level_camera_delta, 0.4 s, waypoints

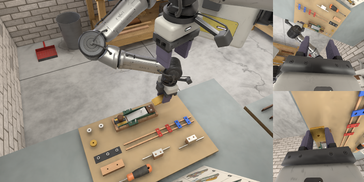R 131 712 570, -10 99 -4, 41 0 -91, 37. L 90 306 375, 0 100 0, -79 0 -61, 52. Base. Camera 808, 0 76 65, 100 0 0

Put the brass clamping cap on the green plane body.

R417477452503500492494 L500500500 B500500500
